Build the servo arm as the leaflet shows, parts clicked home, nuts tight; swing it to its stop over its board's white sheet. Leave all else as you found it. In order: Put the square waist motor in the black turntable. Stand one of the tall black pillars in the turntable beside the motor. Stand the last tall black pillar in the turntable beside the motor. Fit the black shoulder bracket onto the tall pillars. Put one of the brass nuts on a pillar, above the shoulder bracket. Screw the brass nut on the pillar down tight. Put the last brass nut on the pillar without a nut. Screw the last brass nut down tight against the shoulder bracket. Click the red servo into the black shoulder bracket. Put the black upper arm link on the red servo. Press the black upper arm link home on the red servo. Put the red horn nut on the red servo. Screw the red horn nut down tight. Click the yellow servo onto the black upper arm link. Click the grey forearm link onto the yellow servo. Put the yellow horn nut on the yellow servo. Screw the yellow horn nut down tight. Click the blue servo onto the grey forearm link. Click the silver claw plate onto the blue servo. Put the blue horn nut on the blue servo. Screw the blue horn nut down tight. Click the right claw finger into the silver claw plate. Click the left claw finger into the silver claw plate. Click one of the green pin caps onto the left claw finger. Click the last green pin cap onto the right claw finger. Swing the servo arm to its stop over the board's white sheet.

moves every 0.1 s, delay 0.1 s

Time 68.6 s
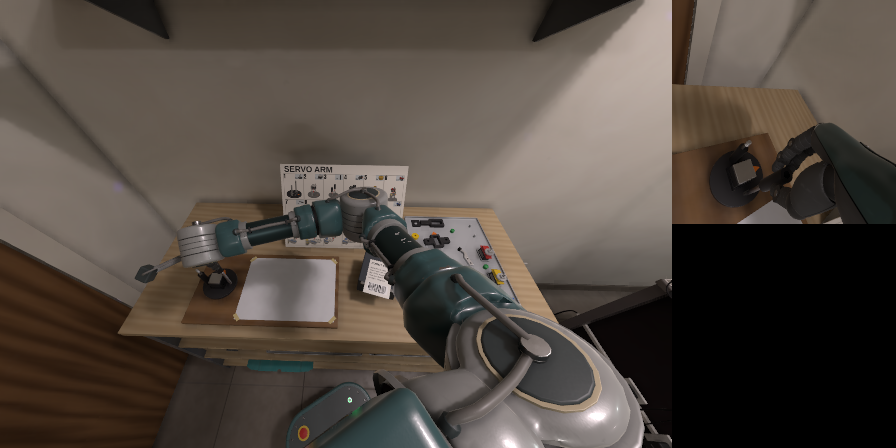C550 R415638331497600501439497579010t515534624i524558626m506559625r490543556l478542551e513590330 E471550

hold
R500499498502500501500
R500499498503500502500
R500501498
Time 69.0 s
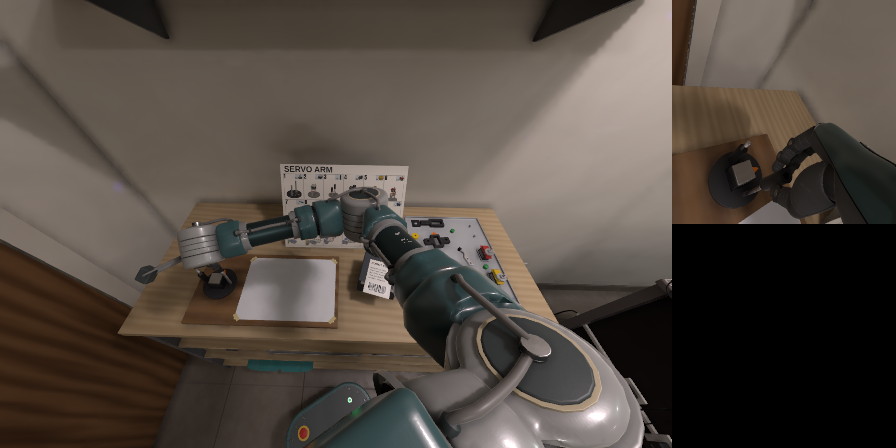C550 R415637331496600503439495579010t515533624i524558625m506559625r490543556l478542551e513590330 E471550

hold
R499502499
R499502499
R500502498
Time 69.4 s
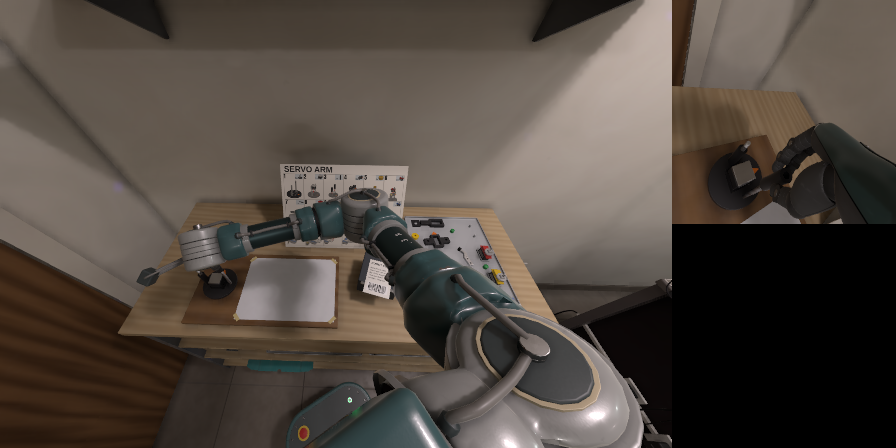C550 R415638331495600503439494579010t515533624i524558625m506559625r490543556l478542551e514590330 E471550

R500502498
hold
hold
hold
R500503499
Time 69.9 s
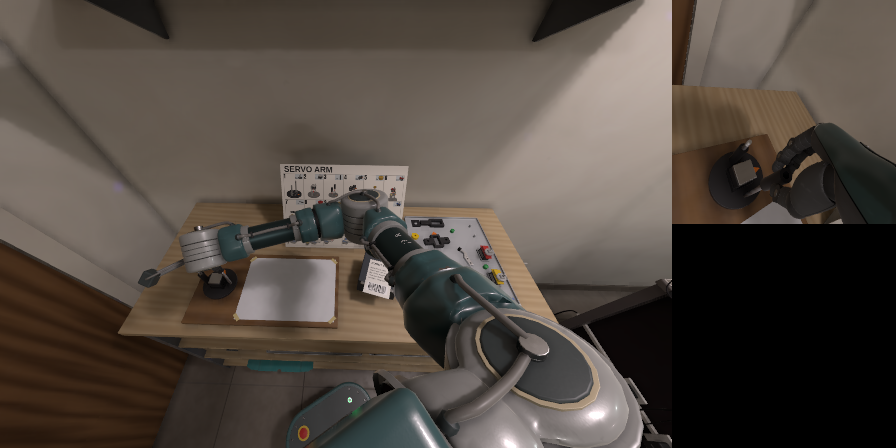C550 R415639331495600503439494579010t515533624i524558625m506559625r490543556l478542551e514591329 E471550

R499506499
R499507499
R499506499
hold
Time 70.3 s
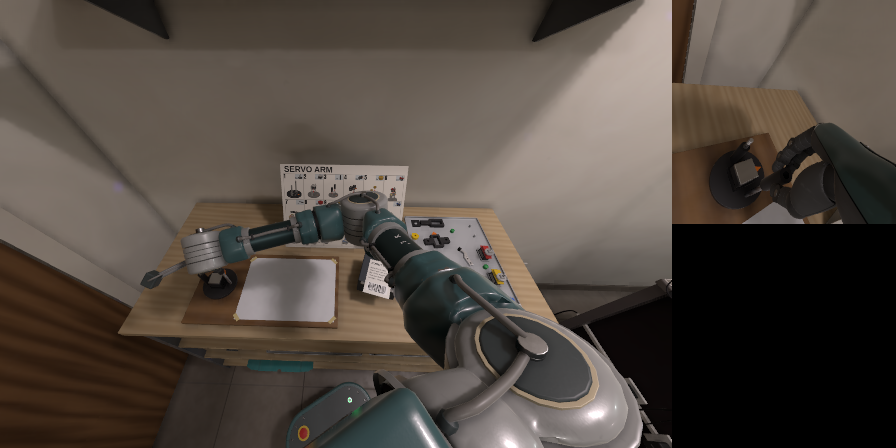C550 R415641331495600503439494579010t515533624i524558625m506559625r490543556l478542551e514592329 E471550

Rt503507498
Rt503508498i499494499
Rt503510497i498494498m500498500
Rt502508498m500499500
